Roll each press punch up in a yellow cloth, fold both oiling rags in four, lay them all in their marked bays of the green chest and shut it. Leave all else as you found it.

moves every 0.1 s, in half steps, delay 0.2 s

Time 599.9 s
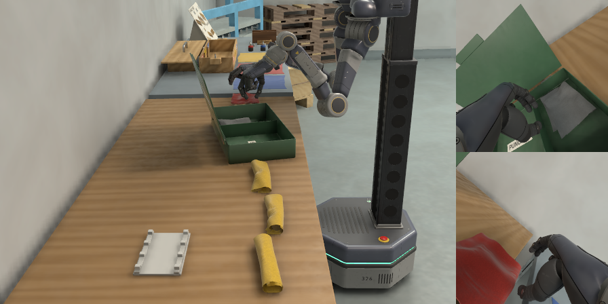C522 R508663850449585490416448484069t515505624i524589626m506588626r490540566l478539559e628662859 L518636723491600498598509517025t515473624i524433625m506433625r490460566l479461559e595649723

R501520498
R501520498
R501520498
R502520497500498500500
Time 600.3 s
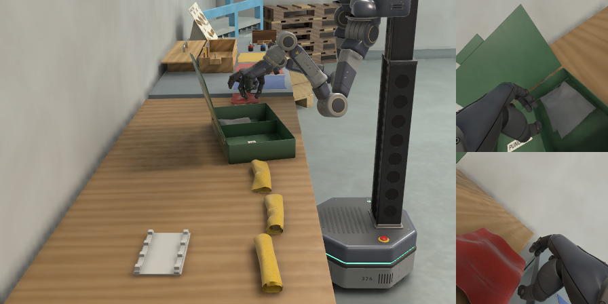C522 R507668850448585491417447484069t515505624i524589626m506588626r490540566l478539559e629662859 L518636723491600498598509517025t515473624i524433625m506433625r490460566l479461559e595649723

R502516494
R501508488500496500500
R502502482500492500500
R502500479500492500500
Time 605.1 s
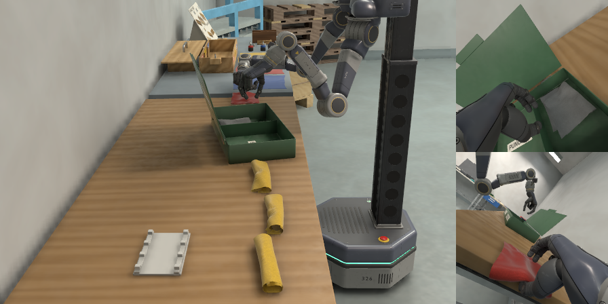C522 R515667840492578438490437423045t515513625i524574626m506570626r490540566l478539559e591647877 L518636724491600498598509517025t515473624i524433625m506433625r490460566l479461559e595649723

R503504507t500505500i500494500m500494500
R502502504t500506500i500494500m500494500
Rt500506500i500494500m500494500
Rt500507500i500494500m500494500
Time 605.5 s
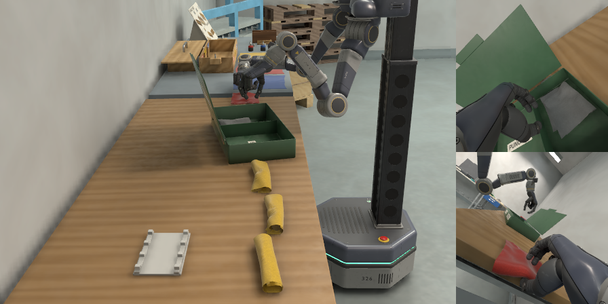C522 R515668841492578438490437423031t515519625i524566626m506563626r490540566l478539559e591647877 L518636724491600498598509517025t515473624i524433625m506433625r490460566l479461559e595649723

Rt499507500i500494500m500494500
Rt499507499i500494499m500494499
Rt500507499i500494499m500494499
Rt500506500i500494500m500494500
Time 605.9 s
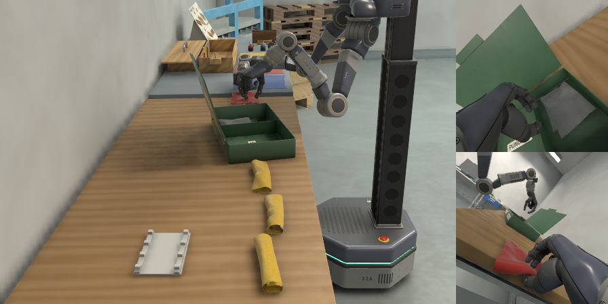C522 R515668841492578438490437423015t515527625i524559626m506555626r490540566l478539559e591647877 L518636724491600498598509517025t515473624i524433625m506433625r490460566l479461559e595649723

Rt500505500
Rt500505500i500495500m500495500
Rt500506500i500494500
Rt500506500i500494499
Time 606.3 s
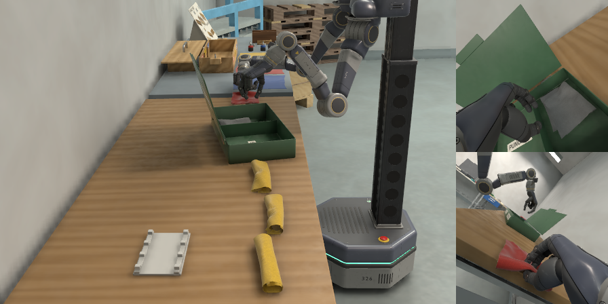C522 R515668841492578438490437423004t515533625i524553626m506550626r490540566l478539559e591647877 L518636724491600498598509517025t515473624i524433625m506433625r490460566l479461559e595649723

Rt500508500
Rt501514496i498493498m499493496
Rt503527489i495487494m499487492r500500497l501500498
Rt505538481i493482491m498481488
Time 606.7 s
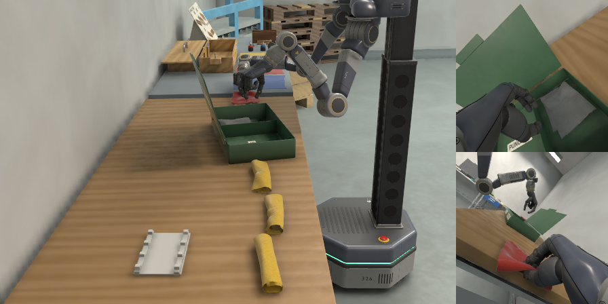C522 R515668841492578438490437423001t515534626i525550626m506550627r490540566l478539559e591647877 L518636724491600498598509517025t515473624i524433625m506433625r490460566l479461559e595649723

Rt505539481i493481491r500500497l501500497
Ri494482491m499481488r500500497
R503500499l500500498
Rr500500497l500500498
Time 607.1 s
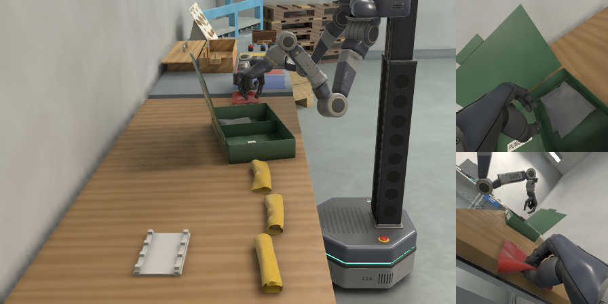C522 R515668841492578438490437423000t515534625i525548625m506550627r491540562l479540556e591647877 L518636723491600498598509517025t515473624i524433625m506433625r490460566l479461559e595649723

Rr500500497l500500498
Rl500501498
Rr499501498l500501498
Rl500501498
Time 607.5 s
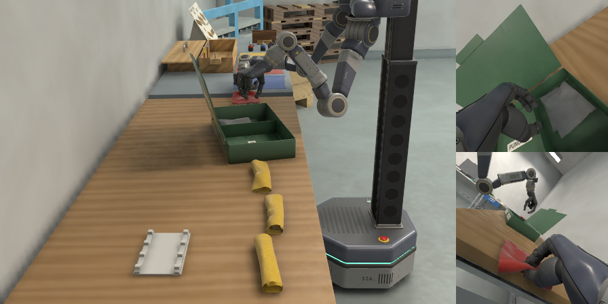C522 R515668841492578438490437423000t515535625i525548625m507550627r490540558l479541553e591647877 L518636724491600498598509517025t515473624i524433625m506433625r490460566l479461559e595649723

Rr500501498l500501498
Rr500501499
Rr500501499l500501499
Rr500502499
hold
R501494498
R501490498502500501500
R502482497504500501500
R502478497506500499500
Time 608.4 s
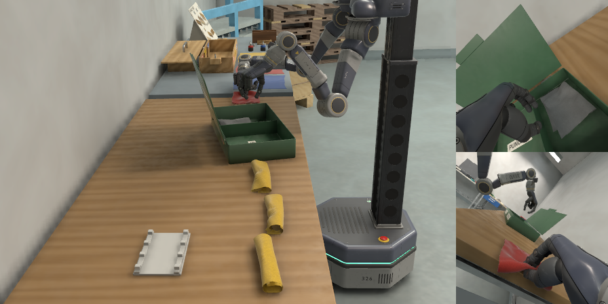C522 R515667841492578438490437423000t515535625i525548625m507550627r490543556l478542551e591647877 L518636724491600498598509517025t515473624i524433625m506433625r490460566l479461559e595649723

R503470495506500499500
R502466494507500500500
R503464492510502499500
R502464489511502498500
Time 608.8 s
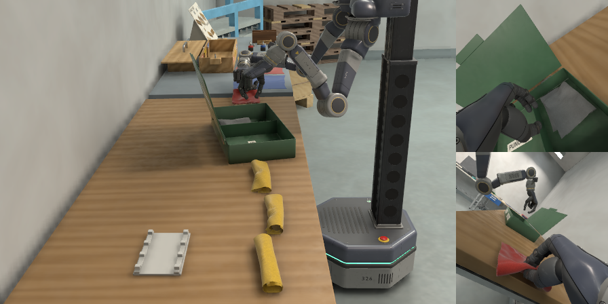C522 R515662840492581441490441420000t515535625i525548625m507550627r490543556l478542551e591647877 L518636724491600498598509517025t515473624i524433625m506433625r490460566l479461559e595649723

R503464488509504497500
R503462488510504499500
R503464488510506499500
R503464488511506498500
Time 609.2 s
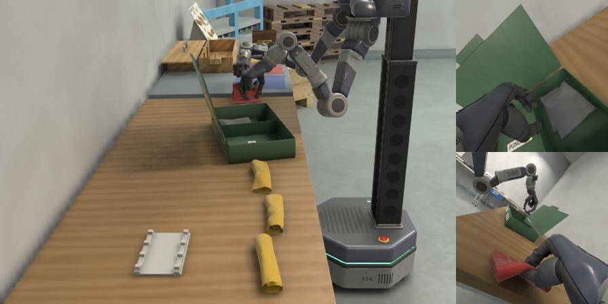C522 R515654838492586449487449415000t515535625i524548625m507550627r490543556l478542551e590647877 L518636723491600498598509517025t515473624i524433625m506433625r490460566l479461559e595649723

R504464486511506498500
R504464486511506498500
R503468488510504499500
R502472489508504498500
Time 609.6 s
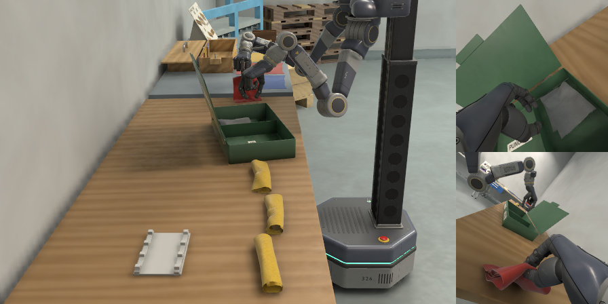C522 R515647835492590456483456412000t515534625i524548625m507550627r490543556l478542551e589645877 L518636723491600498598509517025t515473624i524433625m506433625r490460566l479461559e595649723

R504476491507504497500
R503480492506504499500
R503486495504502501500
hold
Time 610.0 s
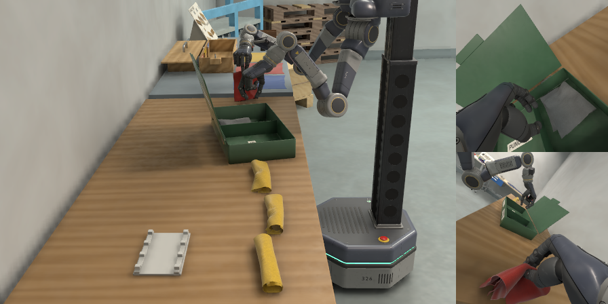C522 R516642833492592462479461410000t515534625i524548625m507550627r490543556l478542551e587644877 L518636723491600498598509517025t515473624i524433625m506433625r490460566l479461559e595649723

hold
hold
hold
hold
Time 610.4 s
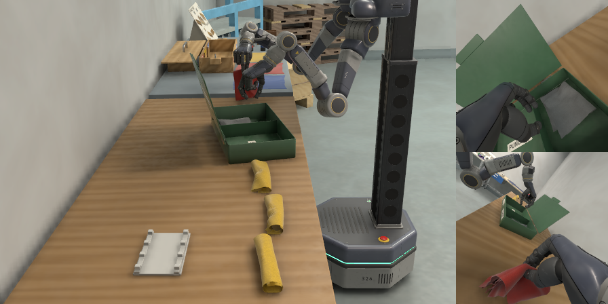C522 R516641833491593464479463410000t515534625i524548625m507550627r490543556l478542551e586644877 L518636723491600498598509517025t515473624i524433625m506433625r490460566l479461559e595649723

hold
hold
hold
hold
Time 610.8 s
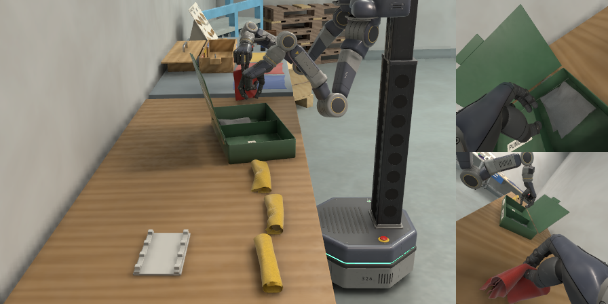C522 R516641833491593464479463410000t515534625i524548625m507550627r490543556l478542551e587644877 L518636723491600498598509517025t515473624i524433625m506433625r490460566l479461559e595649723

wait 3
R507484507500508500500 L503500509t500508500i500492500m500492500
R511466512501514498500 L503500521500502500500t500514500i500486500m500486500
R517454518503520499500e506498513 L504500529i500488500m500488500
R520448521503526499500e506498516 L504500534m500494500
R523446527503528499500 L506500538499502502500t500502500
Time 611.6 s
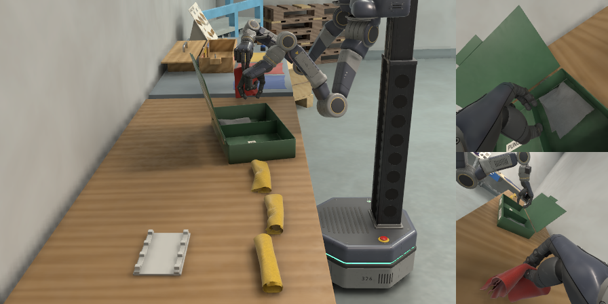C522 R517636834489593465472463411000t515534625i524548625m507550627r490543556l478542551e587644878 L518637726491600498598509516045t515483624i524423626m506423625r490460566l479461559e595649724

R522446532503530499500 L504502541
R523456537501530498500 L503502543500504500500
R525466541500530500500 L504500544
R524476547500532500500 L504502544502502501500
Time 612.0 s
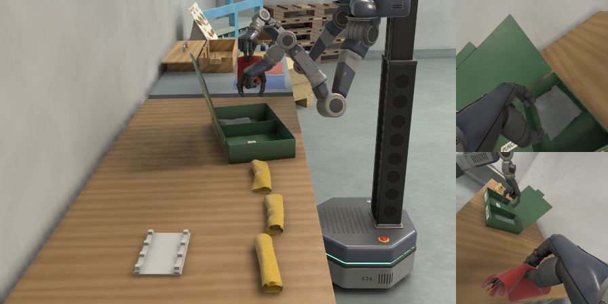C522 R521624841482594470453465419000t514534625i524548625m507550627r490543556l478542551e589644881 L519637735491600498598509515052t515487624i524420625m506420625r490460566l479461559e594650727

R524482550500532500500 L504502544502502501500
R525486553500530500500 L504500544500504500500
R525488556499530502500 L504500544
R524488557499532502500 L504502544499502502500
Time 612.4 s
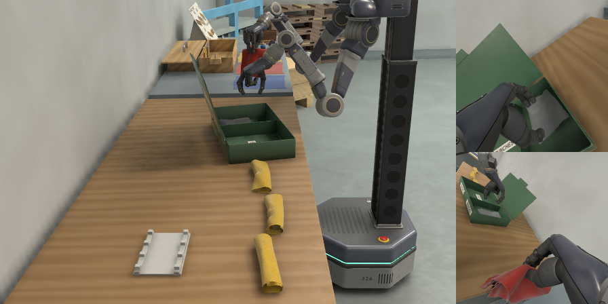C522 R526620852476594475435465433000t514535625i524548625m507550627r490543556l478542551e593646883 L519638744491600499599509513052t515487624i524420625m506420625r490460566l479461559e593651730

R525488556500532500500 L504502544
R525488556500530500500 L503502538500502500500e492498504
R524488554502530501500 L503500536500504500500
R524490554502530501500 L503500531
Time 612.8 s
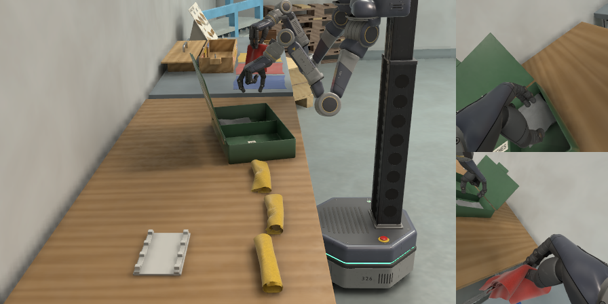C522 R531617864469593481421464450000t514535625i524548625m507550627r490543556l478542551e598648885 L520638754490599498599510511052t515487624i524420625m506420625r490460566l479461559e591651732

R523490552499530502500 L503500528
R521490548499528502500 L504502527502502501500
R518492541500524500500 L504502522
R515492532500518500500 L502500518
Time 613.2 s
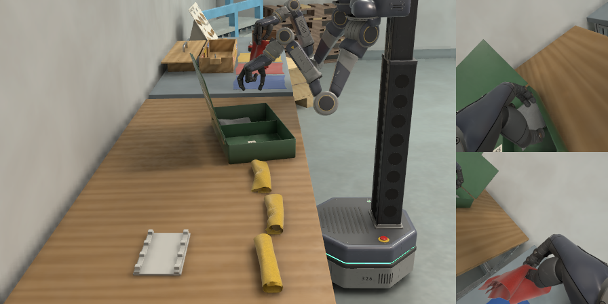C522 R535615876465593488412463470000t514535625i524547625m507550627r490543556l478542551e601649887 L520639761490599499599510509052t515487624i524420625m506420625r490460566l479461559e590651734

R512492525500514500500 L503500514
R511494519500512500500 L502500511
R507496514500508500500 L502500508500502500500
R504498508500504500500
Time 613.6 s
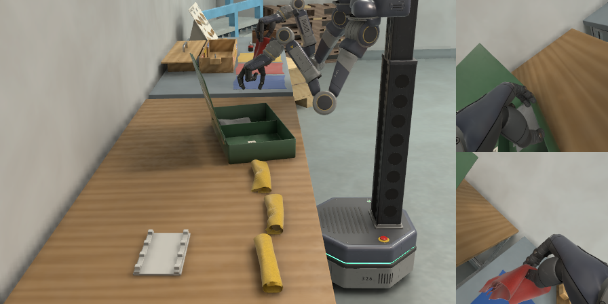C522 R538614884463593492409463482000t514535625i524547625m507550627r490543556l478542551e602649888 L520639765490599499599510509052t515487624i524420625m506420625r490460566l479461559e589651735

hold
L503498499
hold
hold
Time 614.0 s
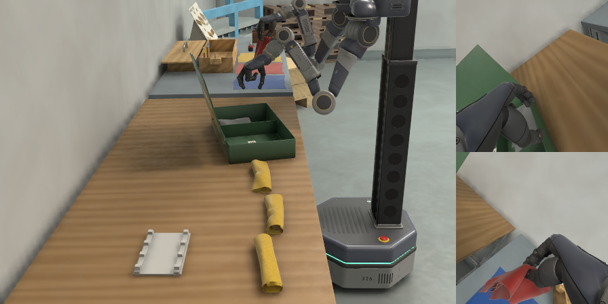C522 R538614885463593493409463484000t514535625i524547625m507550627r490543556l478542551e602649888 L520639766490599499599510508052t515487624i524420625m506420625r490460566l479461559e589650735

B500504500
B499510500
B498518500
B498525500
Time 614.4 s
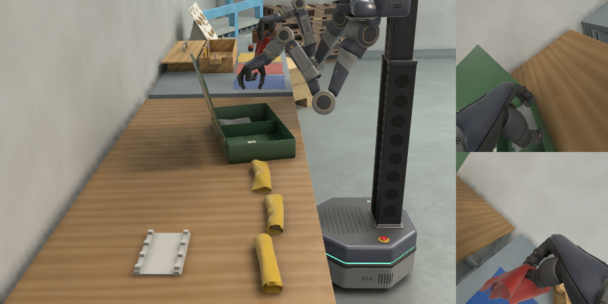C522 R538614885463593493409463484000t514535625i524547625m507550627r490543556l478542551e602649886 L520639765490599499599510508052t515487624i524420625m506420625r490460566l479461559e589650733

B498532501
B497539501
B496545500
B495550500
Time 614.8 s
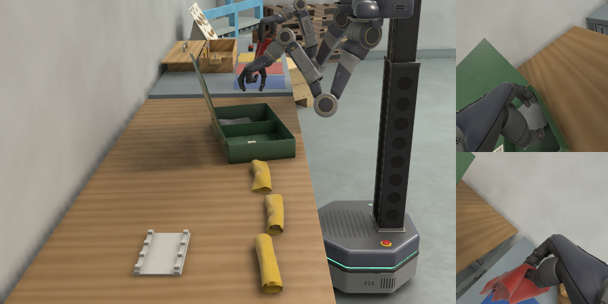C522 R538614872463593493409463484000t514535625i524547625m507550627r490543556l478542551e602649873 L520639753490599499599510508052t515487624i524420625m506420625r490460566l479461559e589650719

B495555501
B495560501
B495563501
B495566501
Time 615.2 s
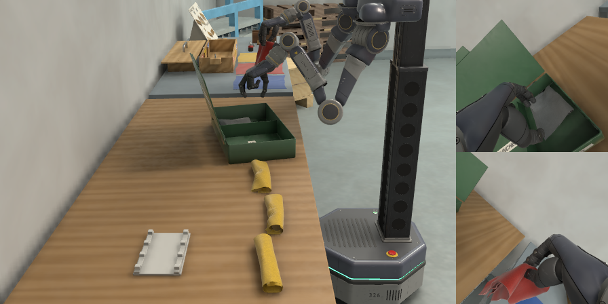C522 R539614849463593493409463484000t514535625i524547625m507550627r490543556l478542551e602649848 L521639730490599499599510508052t515487624i524420625m506420625r490460566l479461559e590650695

B494569501
B494570500
B494570501
B494570501
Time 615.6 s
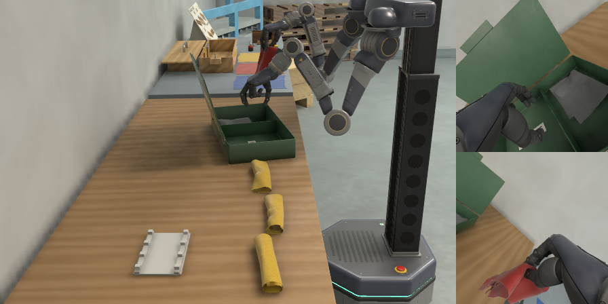C522 R539614819463593493409463484000t514535625i524547625m507550627r490543556l478542551e603649818 L522639699490599499599510509052t515487624i524420625m506420625r490460566l479461559e591650665

B494570501
B494568500
B495566501
B495563501
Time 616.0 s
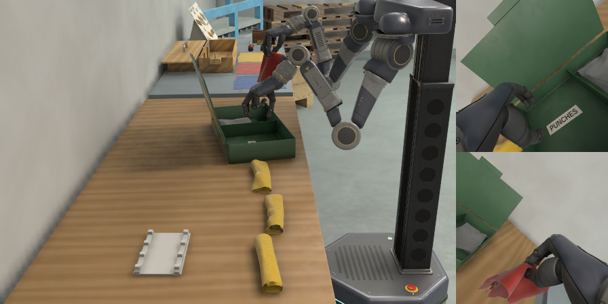C522 R540614788463593493409463484000t514535625i524547625m507550627r490543556l478542551e604649787 L523639668490599499599510509052t515487624i524420625m506420625r490460566l479461559e592650634

B495559501
B495554500
B496549500
B496543501
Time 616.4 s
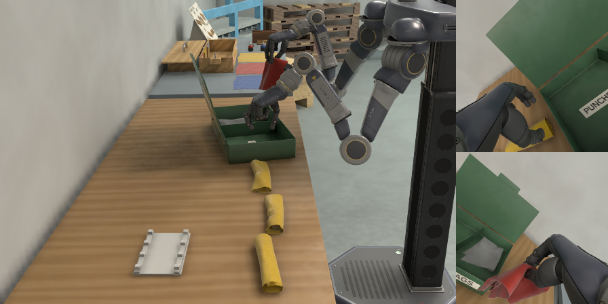C522 R540614760463593493409463483000t514535625i524547625m507550627r490543556l478542551e604649761 L524639640490599499599510509052t515487624i524420625m506420625r490460566l479461559e593650608

B497537501
B498530500
B498523500
B498516500
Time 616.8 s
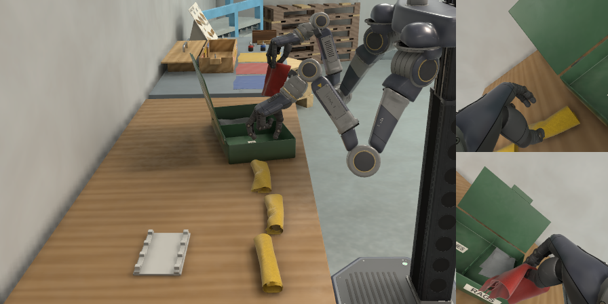C522 R541614741463593493409463483000t514535625i524547625m507550627r490543556l478542551e604649744 L524639622490599499599510509052t515487624i524420625m506420625r490460566l479461559e593650591

B499509500
hold
hold
hold
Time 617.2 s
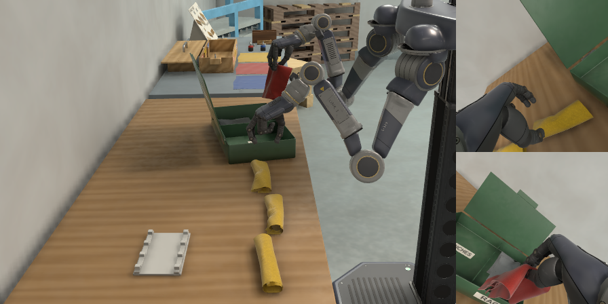C522 R541614735463593493409463483000t514535625i524547625m507550627r490543556l478542551e605649740 L525639616490599499599510509052t515487624i524420625m506420625r490460566l479461559e594650586

hold
hold
hold
hold
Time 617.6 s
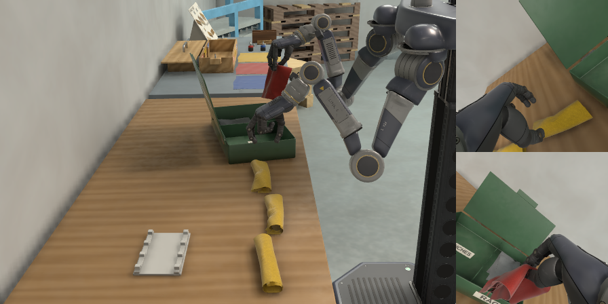C522 R541614736463593493409463483000t514535625i524547625m507550627r490543556l478542551e605649740 L524639616490599499599510509052t515487624i524420625m506420625r490460566l479461559e594650587

hold
hold
hold
hold
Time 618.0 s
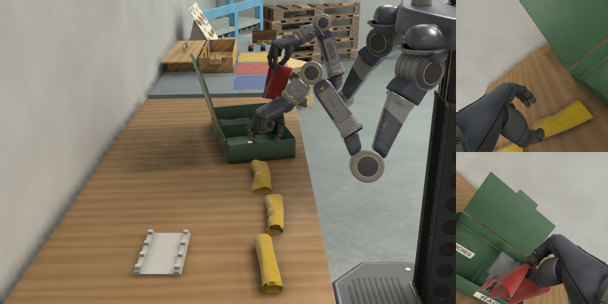C522 R541614736463593493409463483000t514535625i524547625m507550627r490543556l478542551e605649740 L524639616490599499599510509052t515487624i524420625m506420625r490460566l479461559e594650587

hold
hold
hold
hold
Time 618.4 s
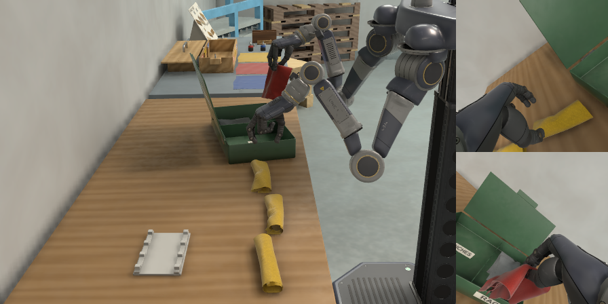C522 R541614736463593493409463483000t514535625i524547625m507550627r490543556l478542551e605649740 L524639616490599499599510509052t515487624i524420625m506420625r490460566l479461559e594650587

hold
hold
R506502502501500498500
R511504505501500496500
